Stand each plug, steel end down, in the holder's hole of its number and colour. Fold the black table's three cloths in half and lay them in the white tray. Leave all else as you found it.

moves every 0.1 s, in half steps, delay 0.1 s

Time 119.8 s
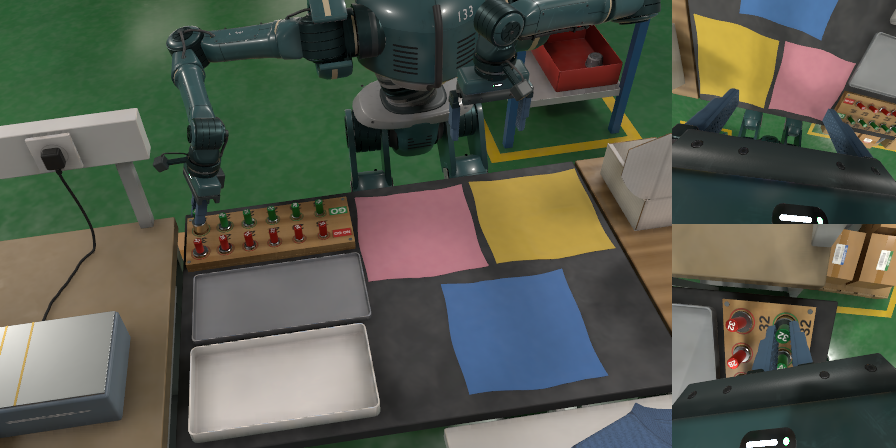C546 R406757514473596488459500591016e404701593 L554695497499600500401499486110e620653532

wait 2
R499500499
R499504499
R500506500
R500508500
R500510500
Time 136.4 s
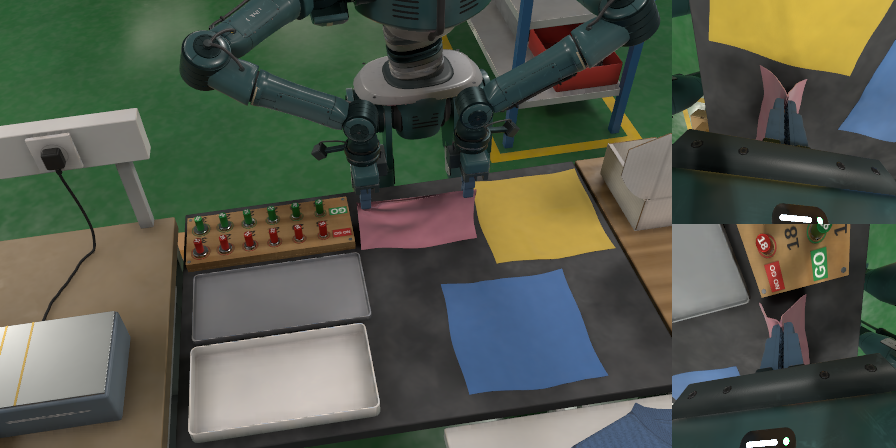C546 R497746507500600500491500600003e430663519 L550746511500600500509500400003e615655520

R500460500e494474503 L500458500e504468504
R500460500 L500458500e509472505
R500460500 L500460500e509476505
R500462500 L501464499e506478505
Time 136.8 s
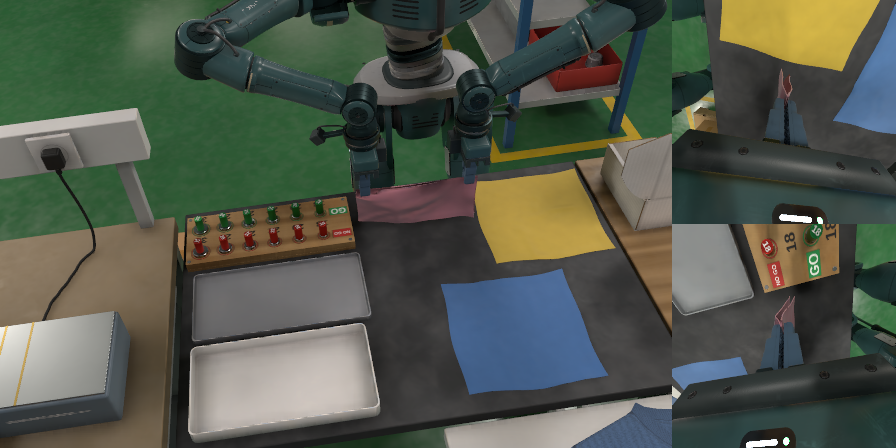C546 R497737507500600500491500600003e428658520 L550737511500600500509500400003e616649521

R499472499 L500472500
R499482499 L500482500
L500492500
hold
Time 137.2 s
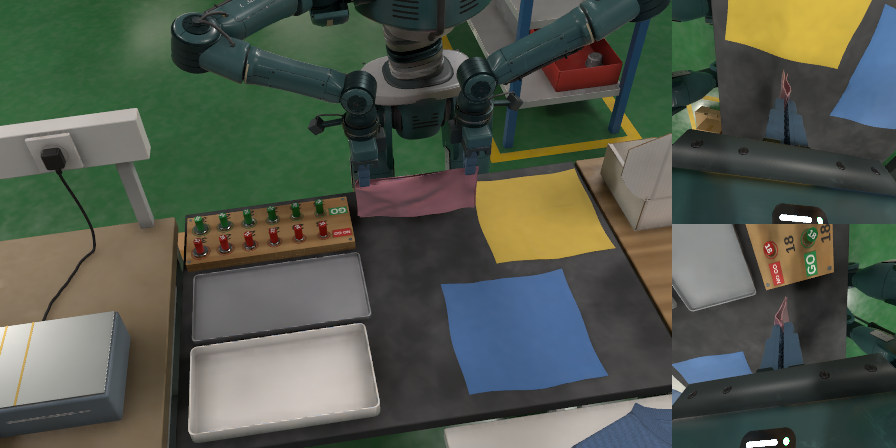C546 R497731507500600500491500600003e427655521 L550731511500600500509500400003e617645522

hold
R500500500
hold
hold
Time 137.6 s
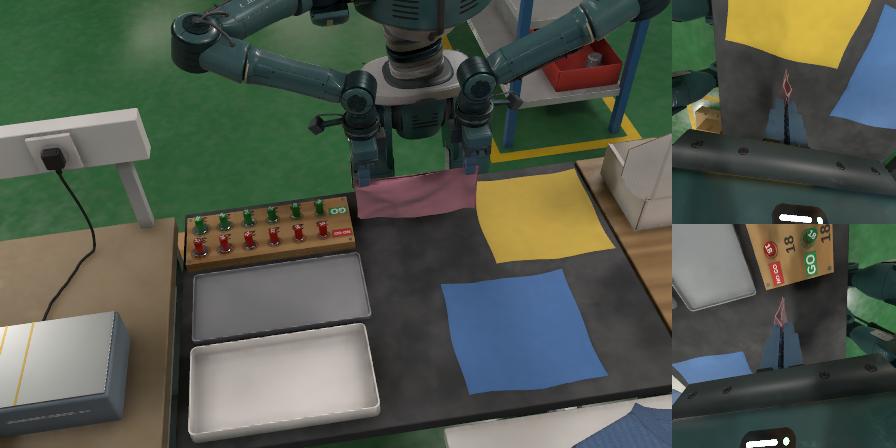C546 R497732507500600500491500600003e427655521 L550731511500600500509500400003e617645522

hold
hold
hold
hold
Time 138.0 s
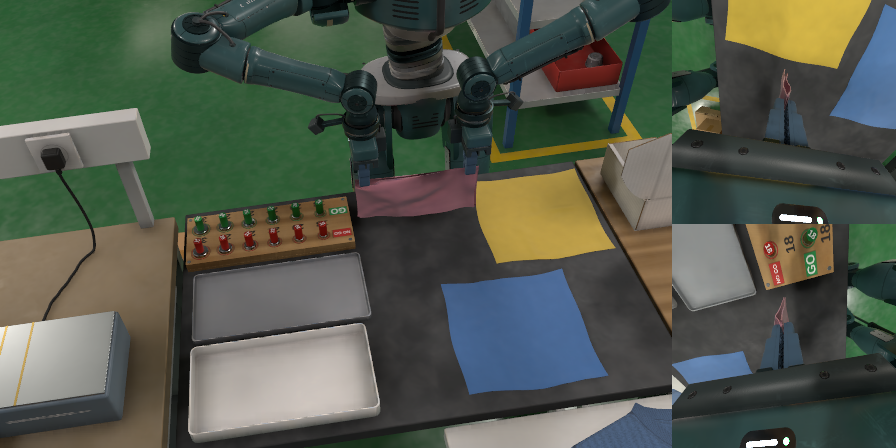C546 R497731507500600500491500600003e427655521 L550731511500600500509500400003e617645522

hold
hold
hold
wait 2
Re501490499
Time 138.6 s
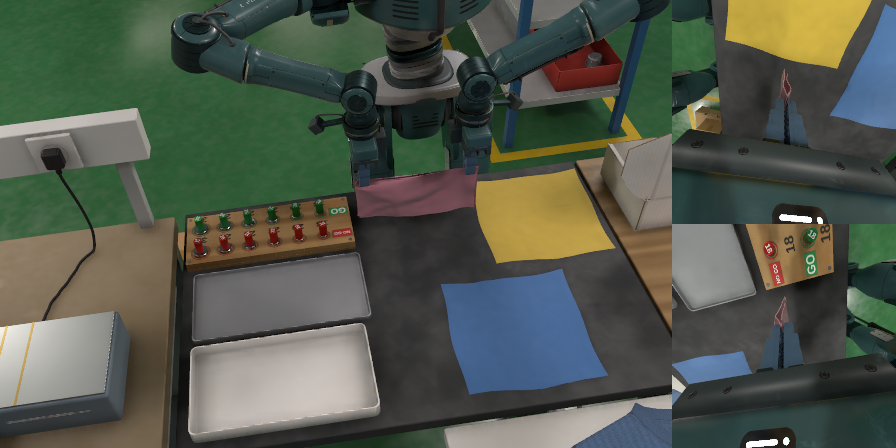C546 R497731507500600500491500600003e427655521 L550731511500600500509500400003e617645522

Re507474496
Re515460492
Re518454492
Re517452494
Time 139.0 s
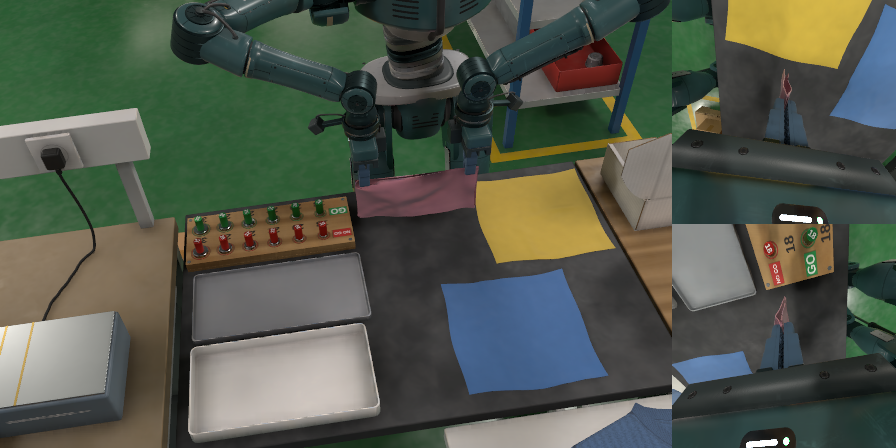C546 R497732507500600500491500600003e429650520 L550731511500600500509500400003e617645522

R499500501e522452494
Re521460495
hold
hold
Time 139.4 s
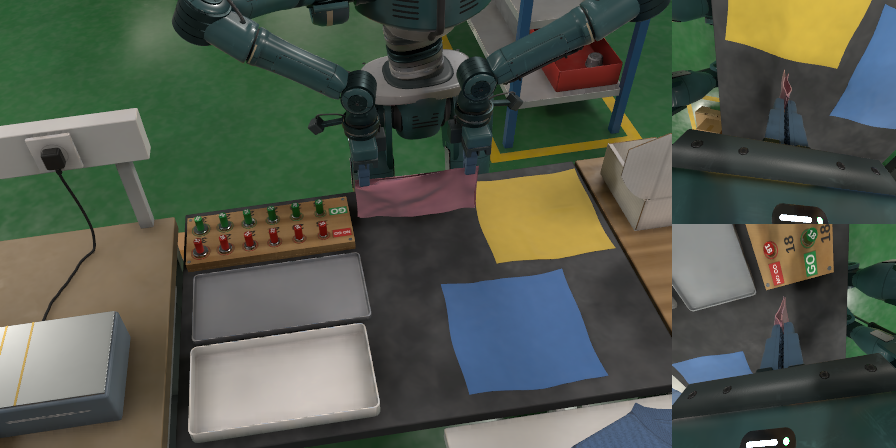C546 R497732507500600500491500600003e433640519 L550731511500600500509500400003e617645522

hold
R499500499 L501500499
R500500492497500500500 L501500493
R501500484e494510500 L501500484497500500500
R500500473494500500500e492522500 L500500473493500499500
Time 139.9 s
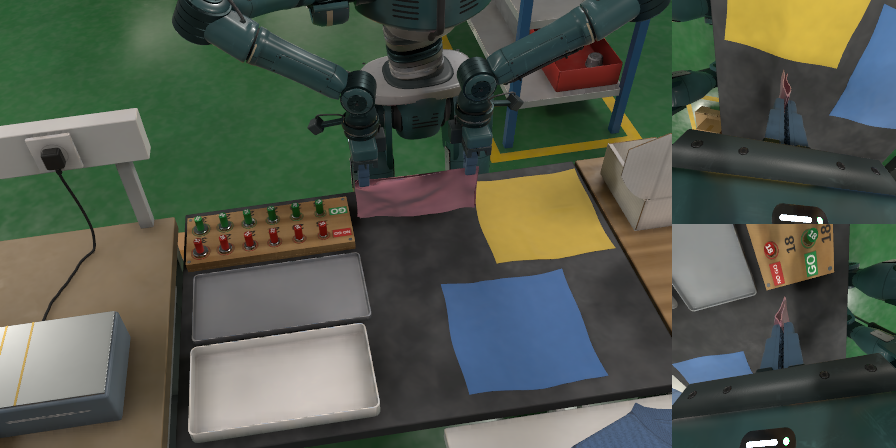C546 R497731506500600499491501600003e433640519 L550731511500600500509500400003e617645522

R500500459490500499500e487526502 L500500462490498499500
R501500446487500499500e493524499 L500498448487498499500
R500500435484500499500 L502498436484500499500
R501498422483498498500 L502498425481500496500
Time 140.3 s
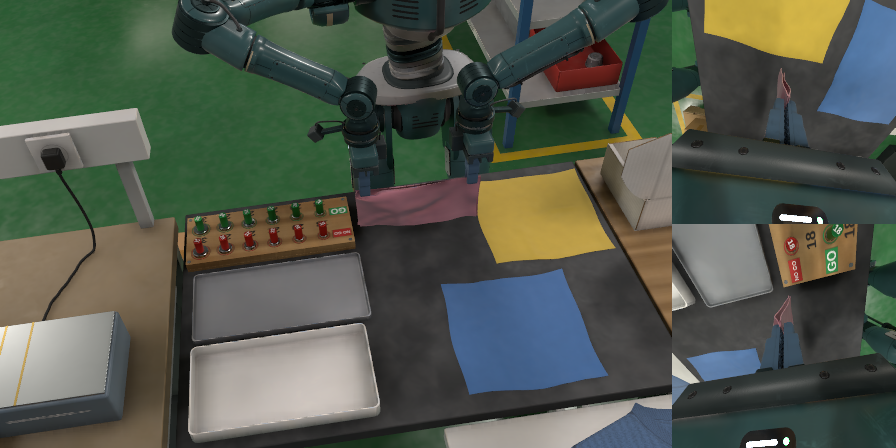C546 R497731498501600493491507599003e432645519 L550731503501600493510493401003e616645522

R503498415480498498500 L500498421481498496500
R503498415479498497500 L498498417480498498500
R503498415479498497500 L500498415479500499500
R503498415480500498500e517500488 L501498416479500497500
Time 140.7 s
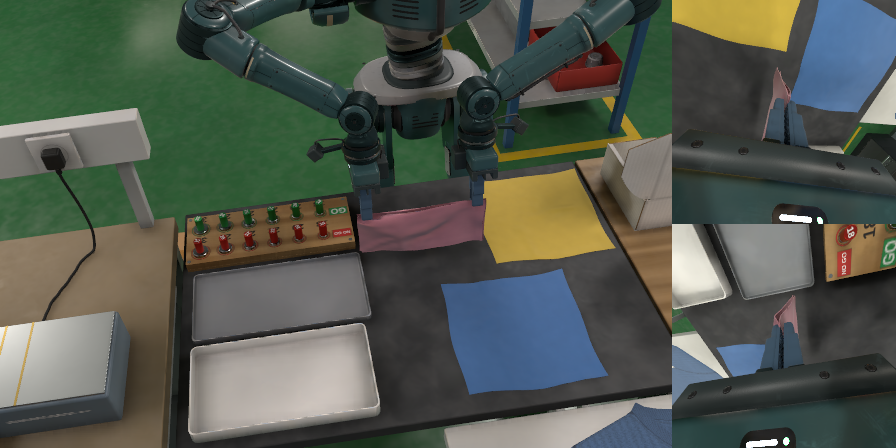C546 R498731480502598480489521597003e433646517 L550731485503598480511480403003e613646521

R503498415480500498500e517500488 L500498418479498497500
R503496412479498497500e517504488 L498496417479500499500
R503496415479498497500 L500496418479500499500
R503496415480500498500 L501496416480498498500
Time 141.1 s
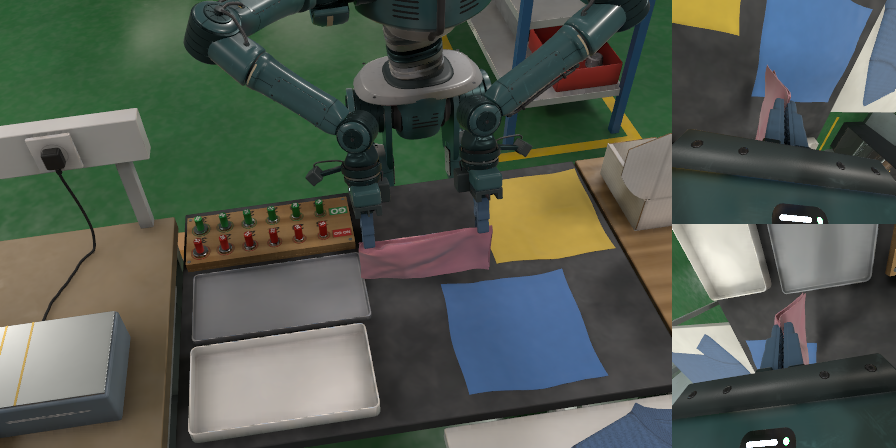C546 R498730461504594465489535593003e437647514 L550730467504594465510465407003e608648519

R504496416480500498500 L500496418480500498500
R501498422480498498500 L500496424480500498500
R502498431483498498500 L499498434483500498500e469512495
R502496442486500498500 L498496443484500499500
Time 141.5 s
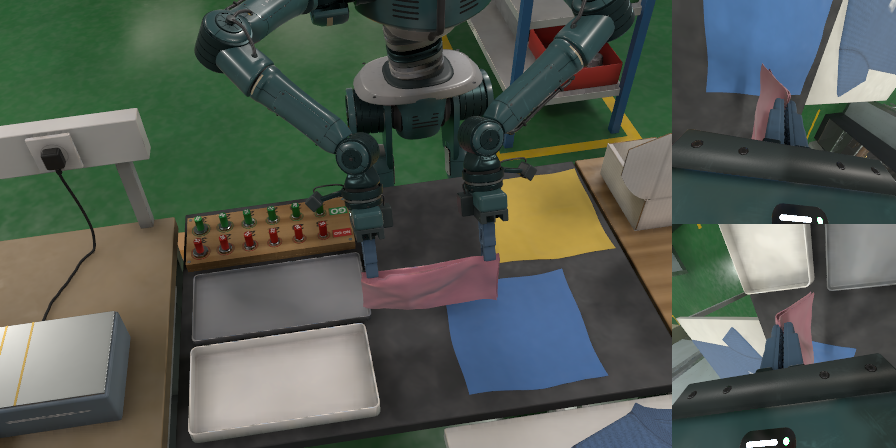C546 R498730443506588452489548587003e442650511 L550730449506588452510452413003e602652518

R501496455489500498500 L500496456487500499500
R500498467490500499500 L500500470493498499500
R501498482 L499500480494500500500
R501500493
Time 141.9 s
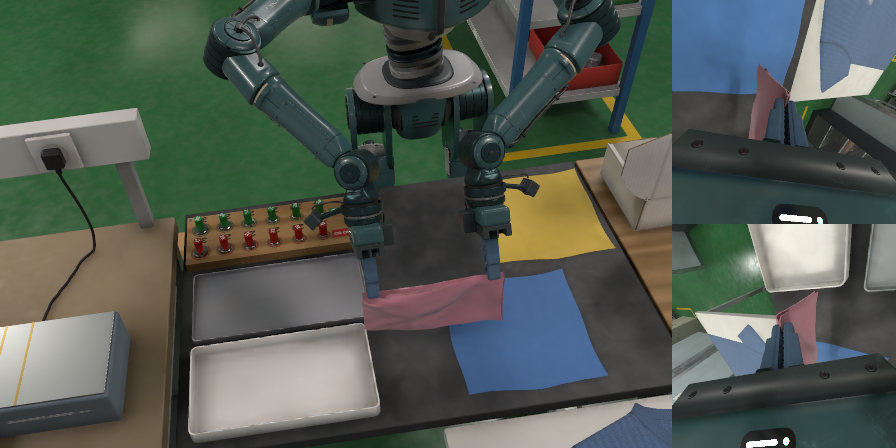C546 R498729432507583445490556582003e445652509 L550729439507583445511445417003e596655517

R500500497
hold
hold
hold
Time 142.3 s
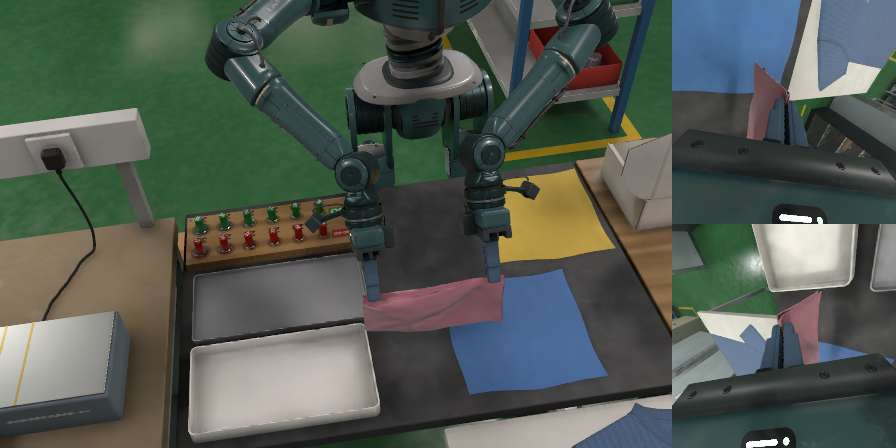C546 R498729431507583444490556582003e446653509 L550729438507582444510443418003e596655517

hold
R499500501
hold
hold
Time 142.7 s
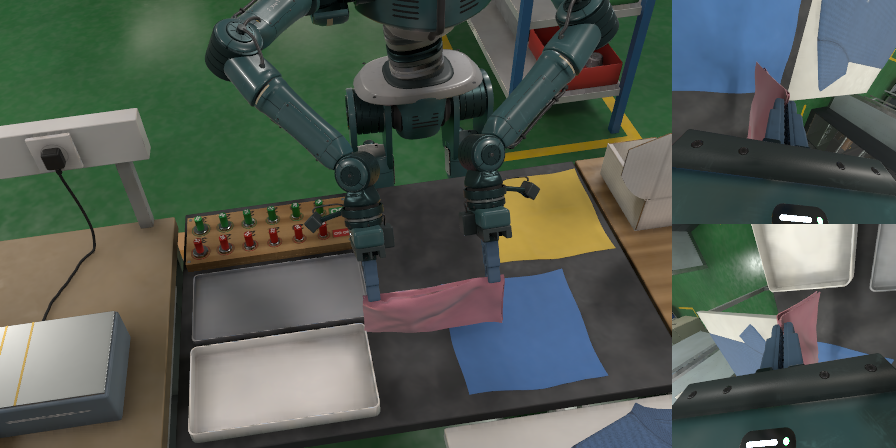C546 R498729431507583444490556582003e445653509 L550729438507582444510443418003e596655517

hold
hold
hold
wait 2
B500497500
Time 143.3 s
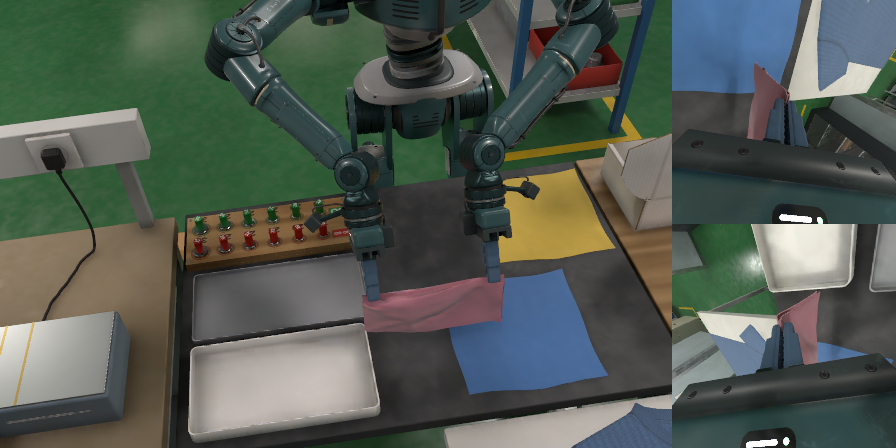C546 R498729431507583444490556582003e445653509 L550729438507582444510443418003e596655517

B501492500
R497500500499500499500 B502487500
B503483499
L499500499 B504479499
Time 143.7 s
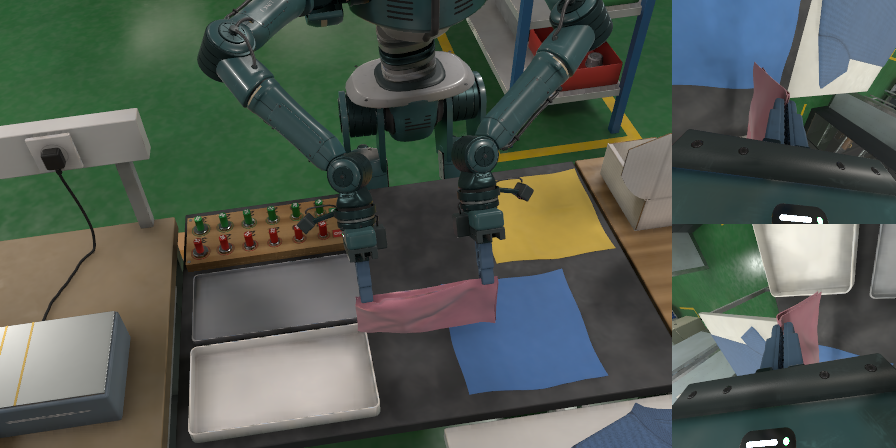C546 R494729430507582444490557582003e442653508 L546729437507582444510443418003e593655516

B505476499
B505473499
B506469499
R500500500 B506467499
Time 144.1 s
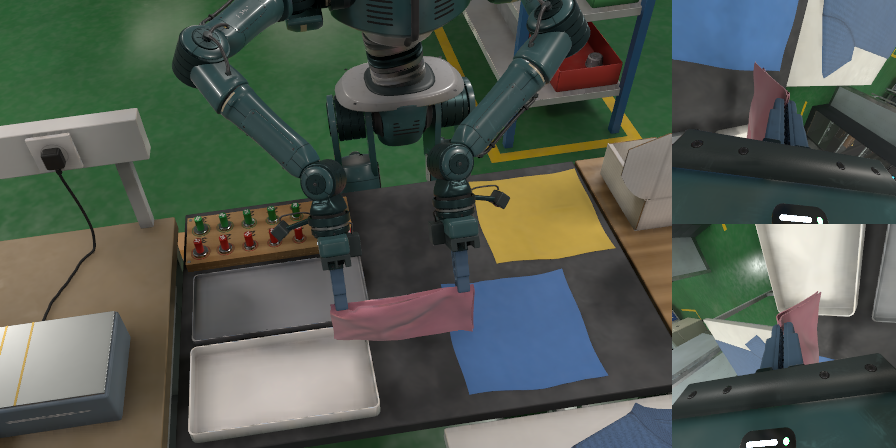C546 R483729427507583444490557582003e432653505 L535729433506583444510444418003e583655513

B507465499
B507464499
B507463499
B507463499
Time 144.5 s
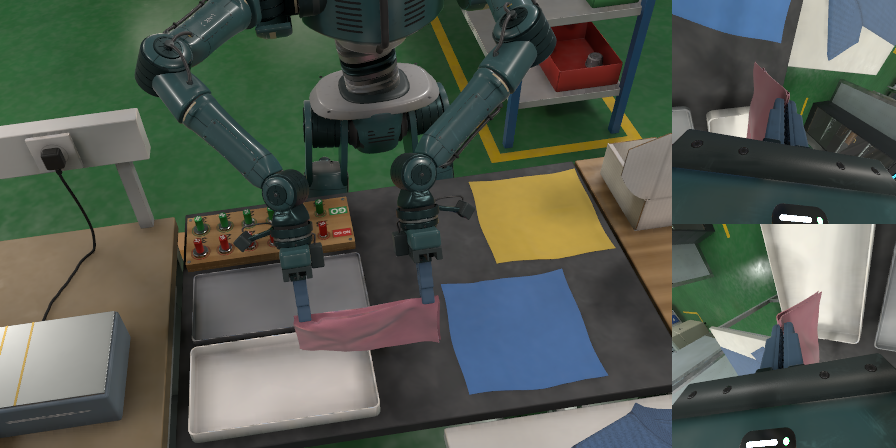C546 R467729422507583444490556582003e417653501 L519729428506583444510444418003e568655508

R500500500 B507464499
B507465499
B506467499
B506469499
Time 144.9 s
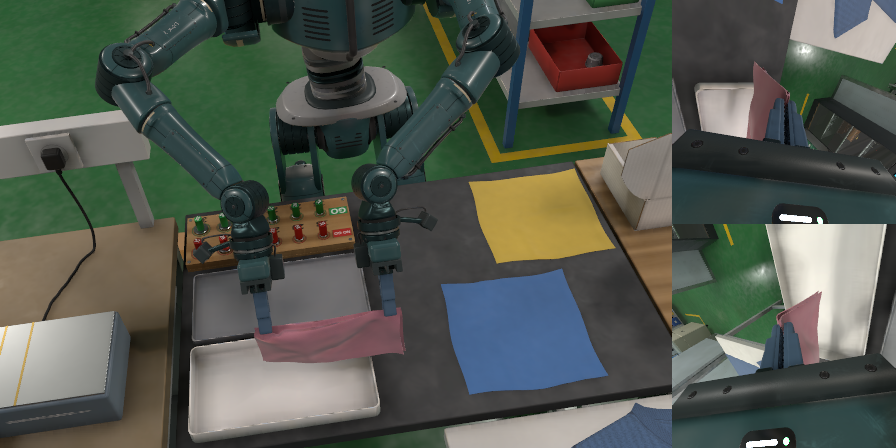C546 R451729417507583444491557582003e401653496 L503729423506583444509444418003e552655502

B505471499
B505474500
B504478500
B503482499
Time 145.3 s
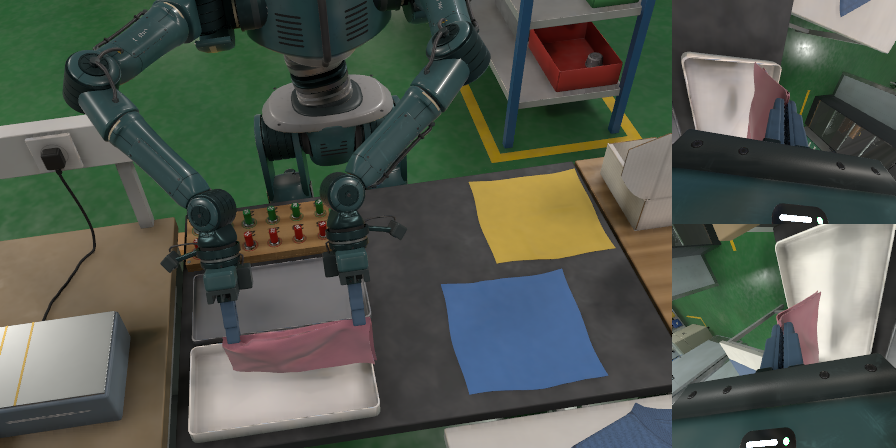C546 R439729413507582444491557582003e388653492 L491729419506583444509443418003e539655498

B502487499
B502491500
B501495500
hold
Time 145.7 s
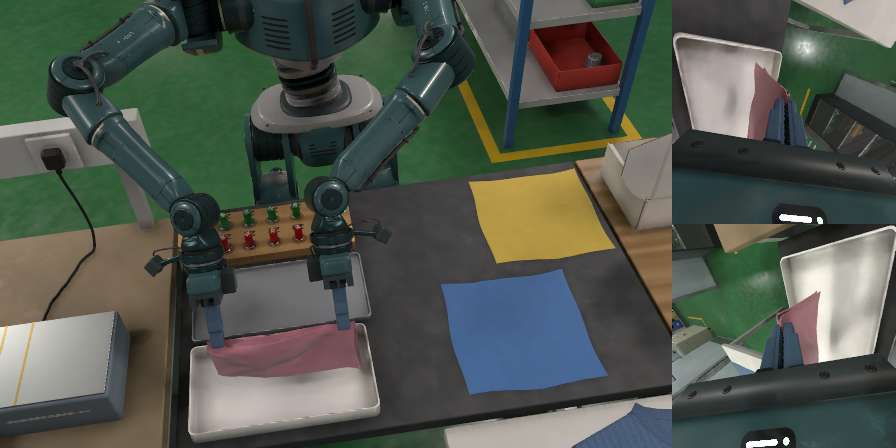C546 R434729411506582444491557582003e382653490 L485729417506582444509443418003e533655496

hold
hold
hold
hold
hold
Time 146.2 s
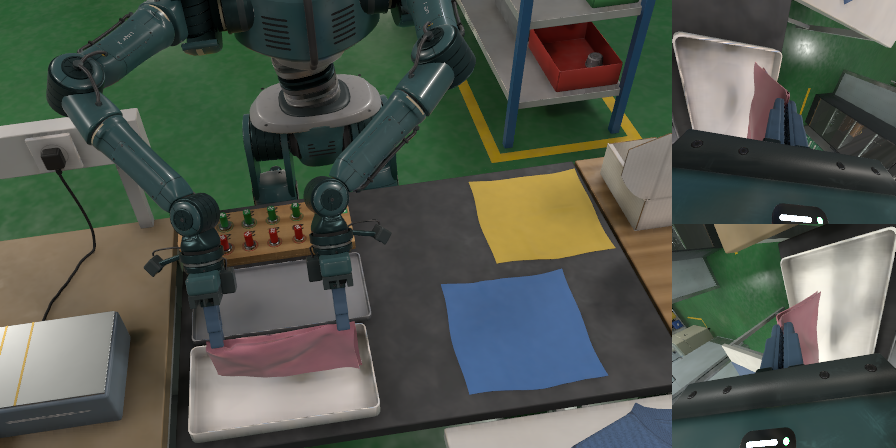C546 R434729411506582444491557582003e382653490 L485729417506583444509443418003e533655496

R501504496497500500500 L501504496497500500500
R501510490494500500500 L501510490494500500500
R501520482490500499500 L499520480490500499500
R500526473486500498500 L500526473486500498500
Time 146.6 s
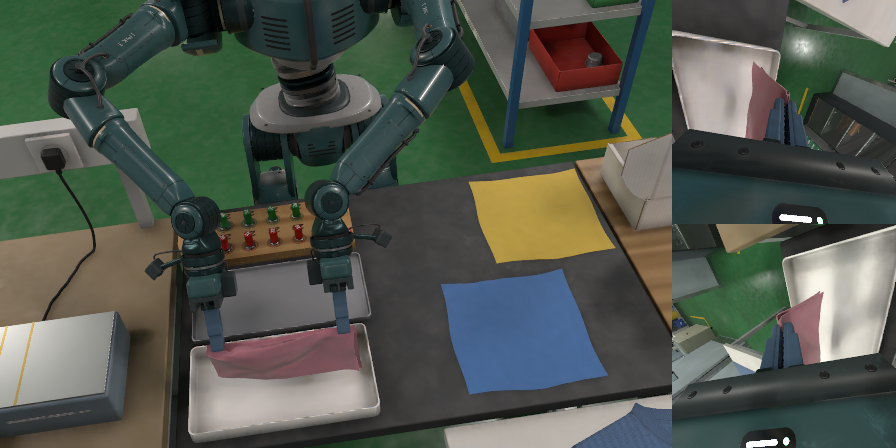C546 R434730410506581441491559580003e382654490 L486731416506581442509441420003e532656496

R502530469484500496500 L500528470483500498500
R505530469483500498500 L500530470483500498500
R503528470483500498500 L500528470484500499500
R502526472486500498500 L500526473486502498500e487544505
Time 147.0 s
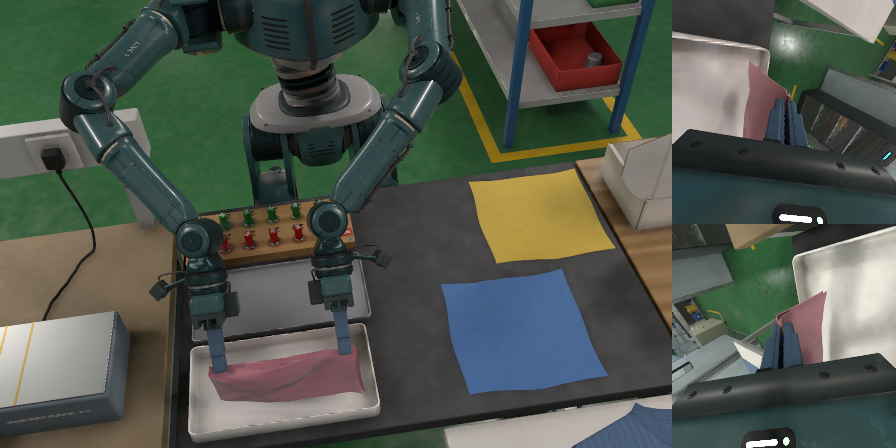C546 R434737403507574433492568573003e385660488 L486737409507574433508432427003e528662496

R503520476486500498500 L503522476486500498500
R505518480487500499500 L502518480487500499500
R501516487490500499500 L500514489490500499500
R499516499 L500516497
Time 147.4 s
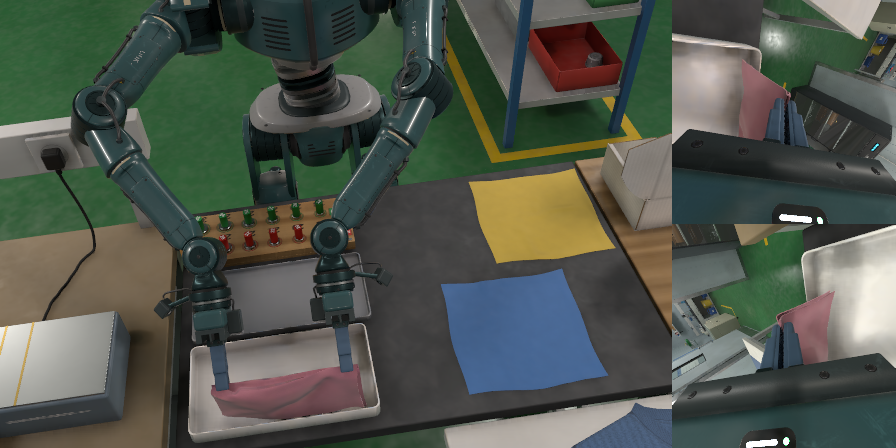C546 R435742398508567426493574566003e387667488 L486742404508567426507425434003e524670497

R498514511500500500500 L499514510
R498514520503500500500 L498514520503500500500
R498514523506500500500 L498514523506500500500
R495514523507500501500 L498514523507500501500
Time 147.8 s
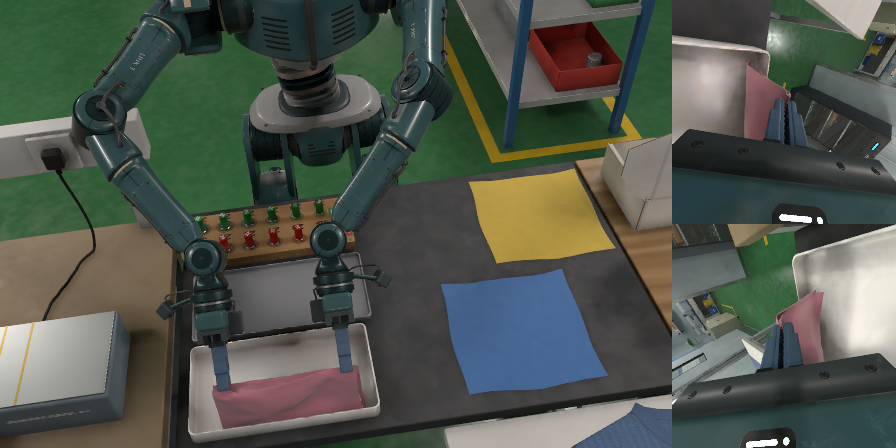C546 R434745401508567426493574567003e386670488 L486745407508567426507426433003e524672497

R494514524507500501500 L497516524507500501500
R497516524507500501500e496492502 L497516524507500501500
R497516524507500501500 L497516524507500501500
R498514523507500501500 L497516524507500501500
